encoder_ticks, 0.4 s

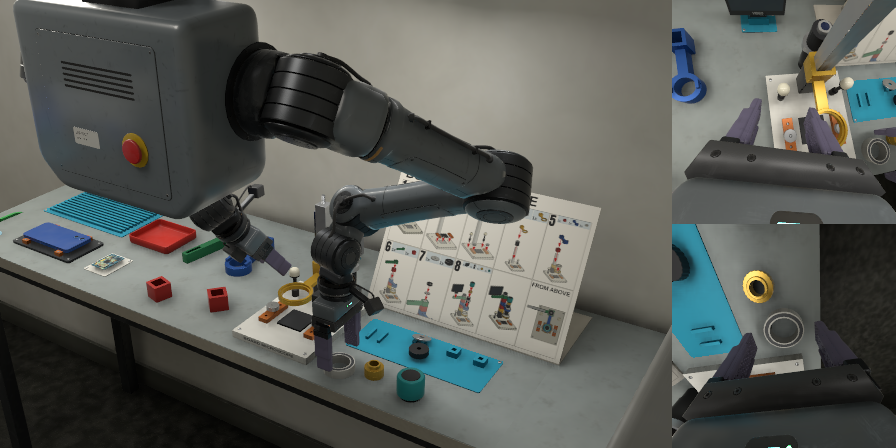R joints 56 35 -107 114 -65 -40 74, 250 -143 39, 0 0 -100, -100 -1 0, 82. L joints 74 30 -136 124 0 -70 -63, 351 81 116, 61 -18 -77, -28 -96 0, 61. Torso joints 511. Base. Camera -789 -844 914, 74 50 -44, 55 -83 -2
2685,2451,827,3347,1305,1592,2885,82,2893,2389,501,3458,2043,1246,1332,61,511,0,0,2048

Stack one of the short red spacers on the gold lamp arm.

2687,2452,828,3347,1304,1593,2885,82,2824,2471,433,3459,2452,1334,893,62,511,0,0,2048
